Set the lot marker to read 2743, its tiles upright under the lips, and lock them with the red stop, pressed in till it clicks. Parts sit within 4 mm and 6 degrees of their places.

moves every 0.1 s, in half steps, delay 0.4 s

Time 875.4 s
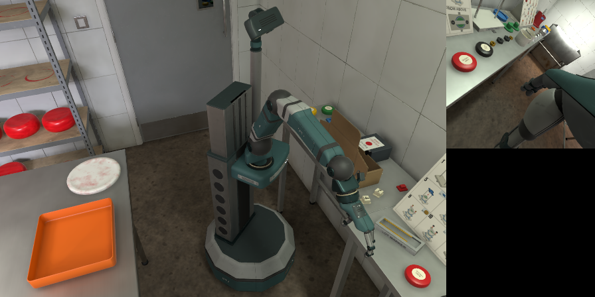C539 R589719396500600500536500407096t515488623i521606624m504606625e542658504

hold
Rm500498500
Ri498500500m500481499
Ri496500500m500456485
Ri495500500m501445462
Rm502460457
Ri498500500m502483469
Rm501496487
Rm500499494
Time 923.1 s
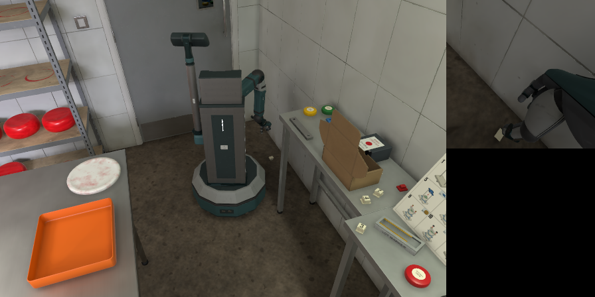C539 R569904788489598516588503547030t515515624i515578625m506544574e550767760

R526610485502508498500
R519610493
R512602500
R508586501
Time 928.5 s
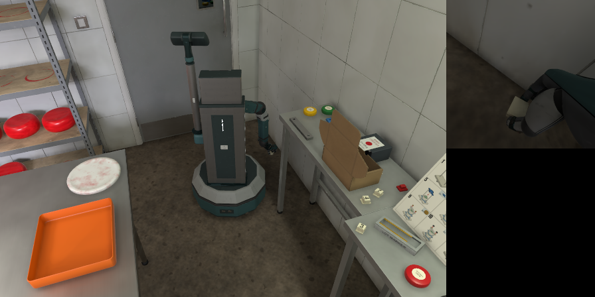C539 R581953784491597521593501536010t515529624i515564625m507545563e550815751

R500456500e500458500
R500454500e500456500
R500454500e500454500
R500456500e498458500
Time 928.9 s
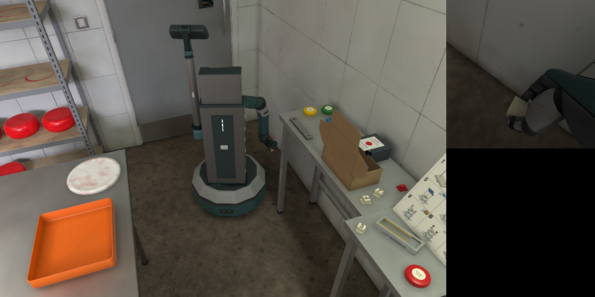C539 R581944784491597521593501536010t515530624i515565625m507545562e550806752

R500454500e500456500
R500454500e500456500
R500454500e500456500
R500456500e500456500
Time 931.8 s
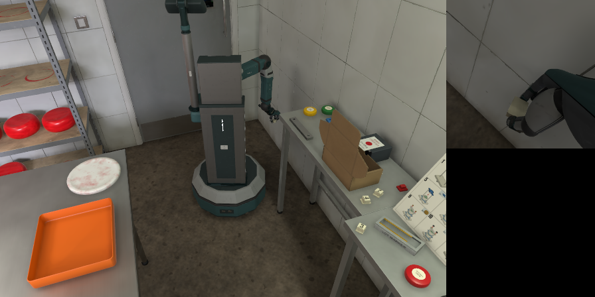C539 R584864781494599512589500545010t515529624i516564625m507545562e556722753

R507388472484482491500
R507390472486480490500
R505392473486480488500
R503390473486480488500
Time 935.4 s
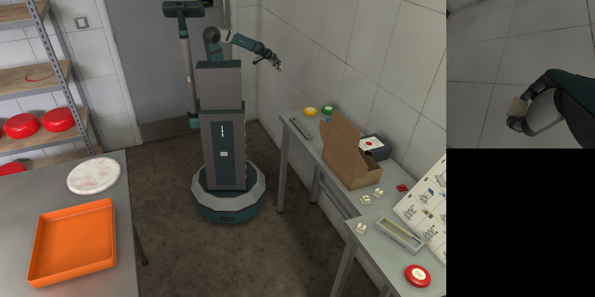C539 R581736737559579481532499595010t515529624i516564625m507545562e476655677

B440500509
B437499511
B434499513
B432499513
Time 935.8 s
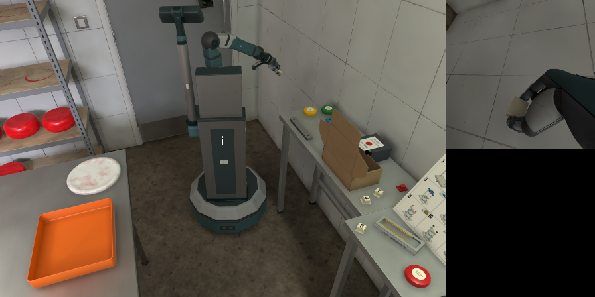C539 R578736719559579482530499596010t515529624i516564625m507545562e474655655

B429499511
B427499513
B425499513
B423499514
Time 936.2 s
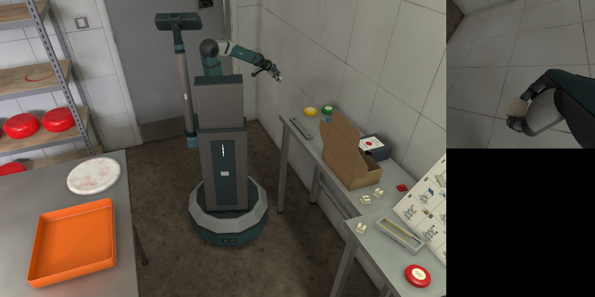C539 R574736695560579484526499596010t515529624i516564625m507545562e474655628

B422499514
B422499514
B421499514
B420499515
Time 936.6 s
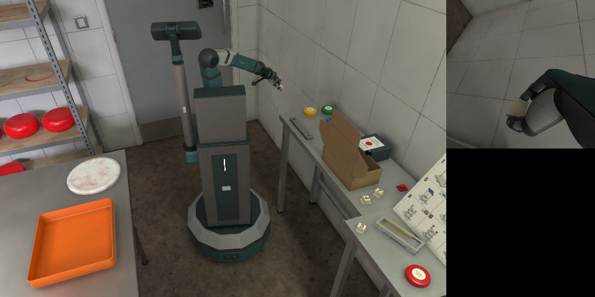C539 R572736668560579487523499597010t515529624i516564625m507545562e474655597

B420499515
B420499515
B421499515
B422499514
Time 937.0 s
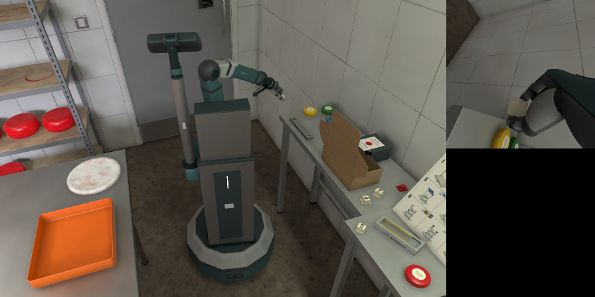C539 R570736639561579489519499598010t515529624i516564625m507545562e475655564

B424499514
B425499514
B426499514
B428499513
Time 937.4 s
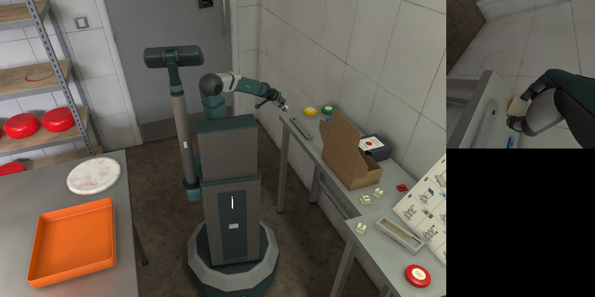C539 R570736610561579492514499599010t515529624i516564625m507545562e478655532

B431499512
B434499511
B437499511
B440499511
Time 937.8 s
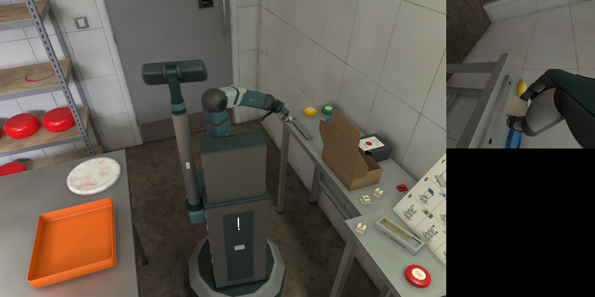C539 R571736583562579494510499599010t515529624i516564625m507545562e482655501

B443499510
B446499509
B451500508
B455500507
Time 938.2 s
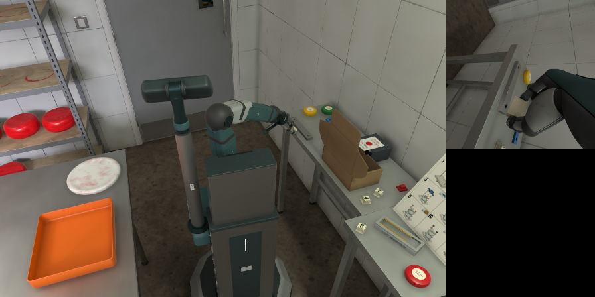C539 R572736560562579496507499600010t515529624i516564625m507545562e487655475

B459500507
B463500508
B468500507
Rt502509498i501491498 B473500506
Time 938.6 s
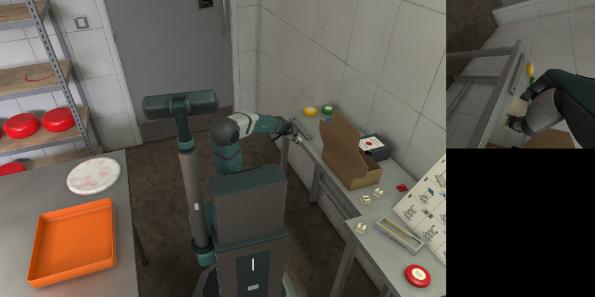C539 R575736541562579498505499600010t515529624i516564625m507545562e491655454

B477500505
B482500503
B487500503
B492500502
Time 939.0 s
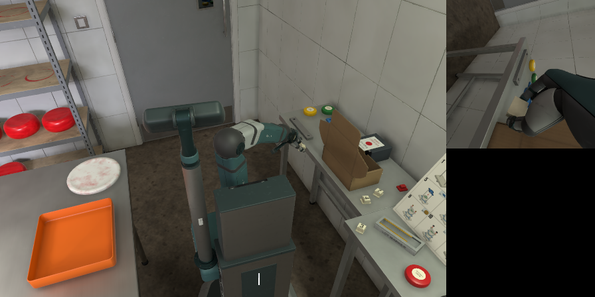C539 R576736529562579499503499600010t515529624i516564625m507545562e494655441

hold
hold
hold
B499500500
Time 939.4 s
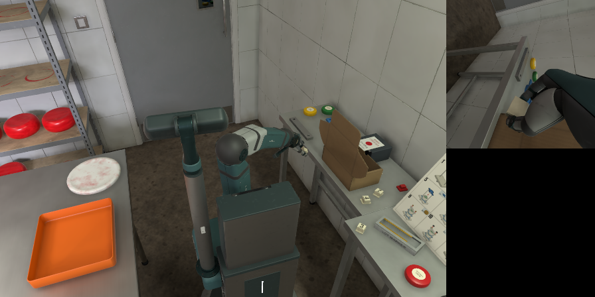C539 R576736524562579499502499600010t516529624i516564625m507545562e495655435

B496500501
B490500502
B482500504
B474500506
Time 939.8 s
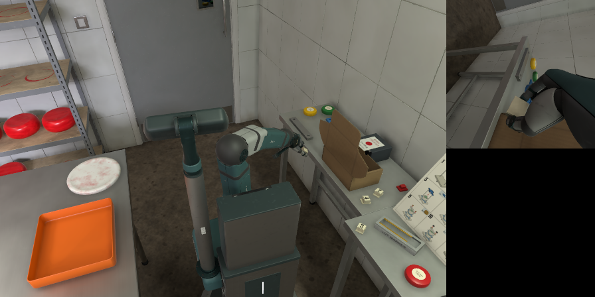C539 R576736524562579499502499600010t516529624i516564625m507545562e495655434

B467500507
B460500508
B453500510
B447499512
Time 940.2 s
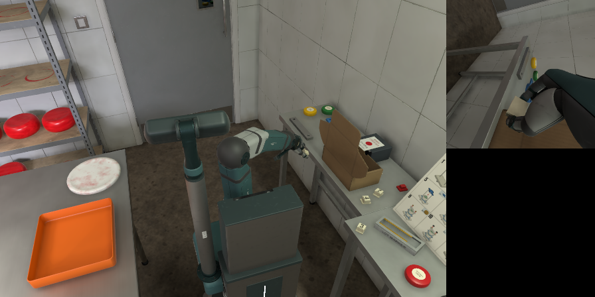C539 R577736518562579500501499600010t516529624i516564625m507545562e497655428

B443499514
B438499513
Rt500509497 B434499513
B430499515
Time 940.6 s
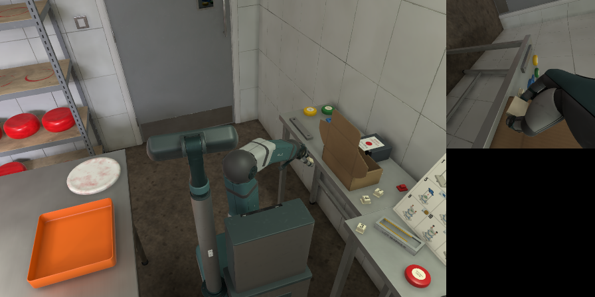C539 R579736502562579502498499600010t516529624i516564625m507545562e501655410

B427499516
B425499516
B423499517
B423499517
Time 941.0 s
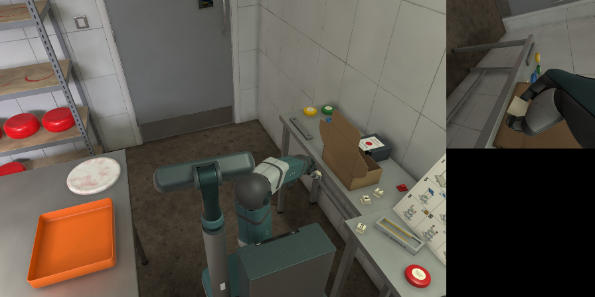C539 R583736480562579504494499600010t516530624i516564625m507545562e509655384

B424499517
B425499517
B426499516
B429499516
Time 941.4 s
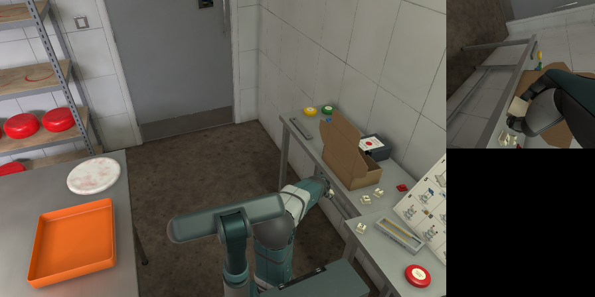C539 R589736453561579507489499599010t516529623i516564625m507545562e520655354

B433499515
B436499514
B440499512
B445499512
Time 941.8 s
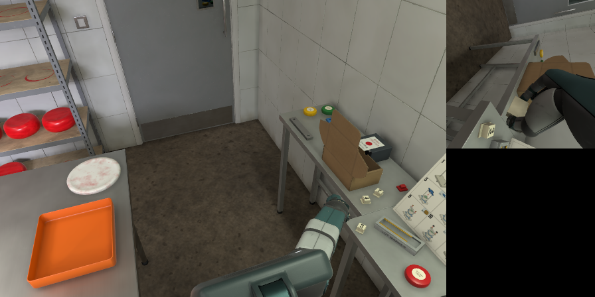C539 R596736427561579510485499599010t516529623i516564625m507545562e531655325

B452499510
B458499509
B465500507
B472500505
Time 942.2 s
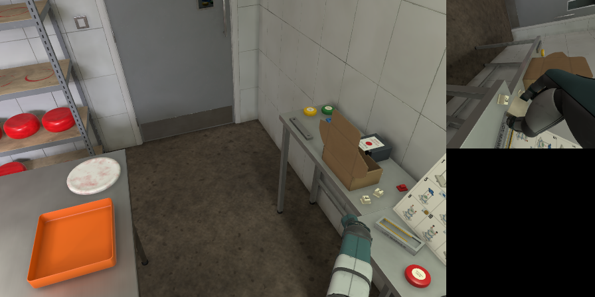C539 R602736407561579513481499598010t516529623i516564625m507545562e541655302

B479500504
B486500504
hold
hold
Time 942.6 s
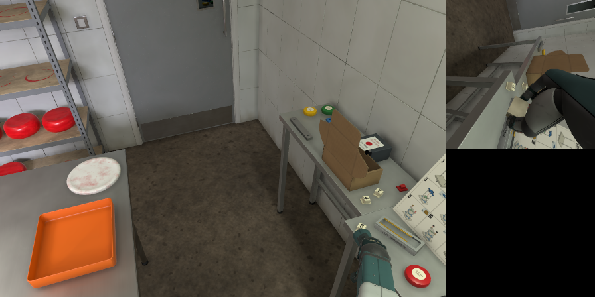C539 R607736394560579514479499598010t516529623i516564625m507545562e548655289

hold
hold
hold
R517514513501500496500t500508499
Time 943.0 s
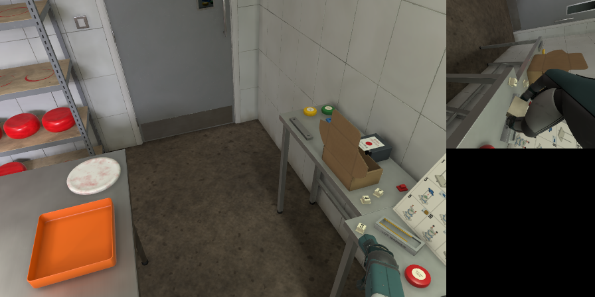C539 R608736392560579514478499598010t516529623i516564625m507545562e550655285

R537530528502498489500t500506499i501493498
R558548543503498483500t500505499i501494498
R570556551504496479500t500504499i501496499m500500501
R574564554506496475500m500499501
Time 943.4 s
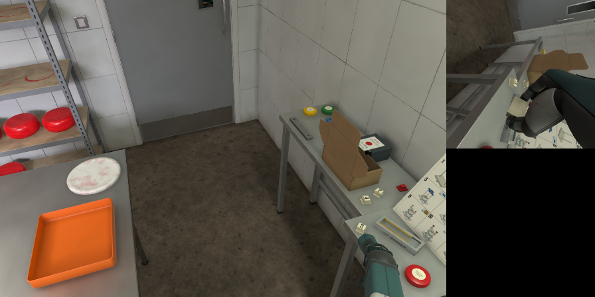C539 R609737392561578515478499598010t516529624i516564625m507545562e551655287

R572564555506494475500t500503499i500497499m500499502
R558558541504496477500
R539544526505496483500m500500502
R516526511i500497500
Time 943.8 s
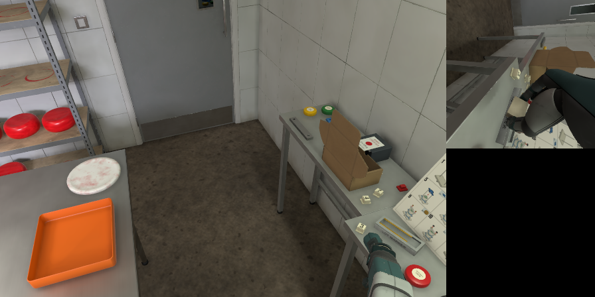C539 R622747403570569518475500597011t515529624i516565625m507545563e560654305

R501512504t500503500m500500502
R494502499500500502500
R493502497498500502500
R493502497i501496499
